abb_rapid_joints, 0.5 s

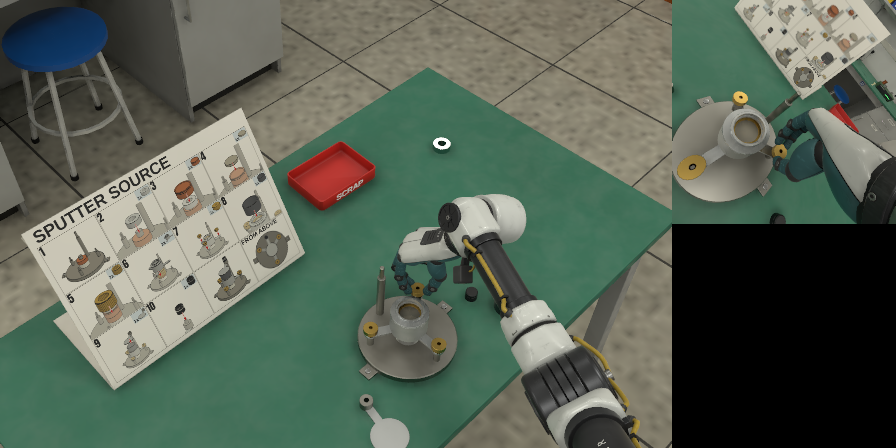R joints 43 35 50 52 -72 -49, 570 -494 68, -1 0 -100, 91 42 0, 16, tips 15 31 124, 24 61 125, 7 62 126, -10 43 56, -22 42 51. Torso joints 392. Base. Camera 38 185 1166, 49 -45 -74, -68 -73 -1
MoveAbsJ [43.3,34.7,49.9,52.1,-72.1,-49.0], vmax, fine, tool0;
g_MoveTo 15.9;
Set_thumb [14.5,30.6,124.0];
Set_index [24.5,60.8,125.2];
Set_middle [6.7,62.3,125.9];
Set_ring [-10.4,42.7,55.7];
Set_little [-22.1,41.9,50.9];
Set_torso [391.7];
Set_base [0.0,0.0,0.0];

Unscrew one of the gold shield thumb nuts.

MoveAbsJ [43.7,34.5,48.8,52.0,-71.4,-49.9], vmax, fine, tool0;
g_MoveTo 24.0;
Set_thumb [14.3,26.0,124.0];
Set_index [24.6,65.4,125.2];
Set_middle [6.4,67.3,126.0];
Set_ring [-10.6,43.0,55.4];
Set_little [-21.5,41.1,51.2];
Set_base [0.2,-0.1,0.0];
